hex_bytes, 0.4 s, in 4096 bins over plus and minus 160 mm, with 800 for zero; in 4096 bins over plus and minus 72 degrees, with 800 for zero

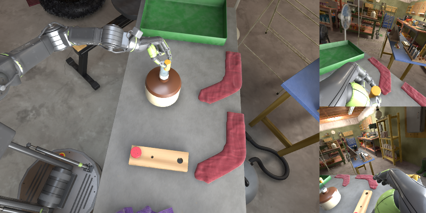R -178 539 -14, 20 62 76, 98 -13 -15, 96, tips 15 -12 123, 21 106 124, 4 106 125, -13 107 122, -28 104 102. L 55 656 503, 61 68 -41, -56 0 -83, 10, tips 15 -28 124, 15 -62 125, 7 -45 62, -10 -43 56, -22 -42 51. Base. Camera 935, 4 90 43, 100 -4 0

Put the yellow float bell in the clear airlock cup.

80080080080080080000080080080080080080080080080080080080080080080073F73577E80A7F77FDFFF800800800800800800800800800800800800800800800800800800
